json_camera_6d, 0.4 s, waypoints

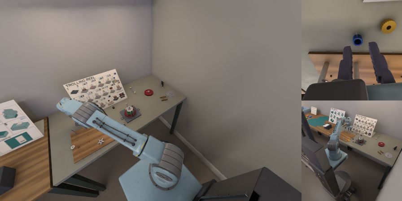R -548 168 791, 0 72 70, 67 -52 54, 27. Base. Camera 1513, 0 -72 -70
{"arm": {"position": [-0.548, 0.168, 0.791], "rotation": [-0.746, -0.465, 0.477, 0.666, -0.520, 0.535], "gripper": 0.027}, "base": [0.000, 0.000, 0.000]}

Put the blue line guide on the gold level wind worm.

{"arm": {"position": [-0.550, 0.167, 0.793], "rotation": [-0.532, -0.591, 0.606, 0.847, -0.370, 0.382], "gripper": 0.027}, "base": [0.000, 0.000, 0.000]}
